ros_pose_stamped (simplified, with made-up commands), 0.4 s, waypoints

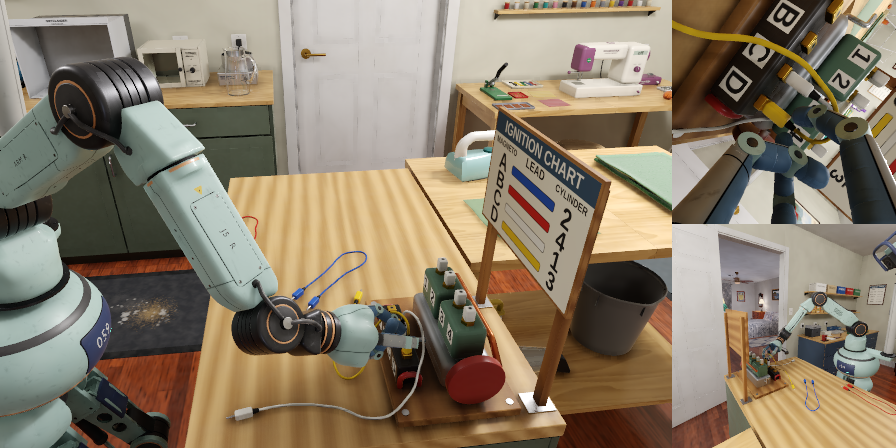R 629 -233 959, 82 31 -49, 46 17 87, 26, tips 0 28 103, 16 9 147, -15 9 147. Base. Camera 452 -806 1514, 11 86 -50, 99 -13 -1
pose: {position: {x: 0.6295, y: -0.2334, z: 0.9592}, orientation: {x: 0.490, y: 0.709, z: 0.416, w: 0.289}}
gripper: {position: 0.0265}
thumb: {thumb_x: 0.0000, thumb_y: 0.0282, thumb_z: 0.1027}
index: {index_x: 0.0156, index_y: 0.0085, index_z: 0.1469}
middle: {middle_x: -0.0154, middle_y: 0.0088, middle_z: 0.1469}
base: {forward: 0.0000, left: 0.0000, turn_left: 0.000}

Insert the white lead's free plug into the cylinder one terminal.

pose: {position: {x: 0.5474, y: -0.2546, z: 0.9823}, orientation: {x: 0.567, y: 0.722, z: 0.211, w: 0.337}}
gripper: {position: 0.0260}
thumb: {thumb_x: 0.0000, thumb_y: 0.0285, thumb_z: 0.1026}
index: {index_x: 0.0158, index_y: 0.0083, index_z: 0.1471}
middle: {middle_x: -0.0152, middle_y: 0.0085, middle_z: 0.1471}
base: {forward: 0.0000, left: 0.0001, turn_left: 0.000}
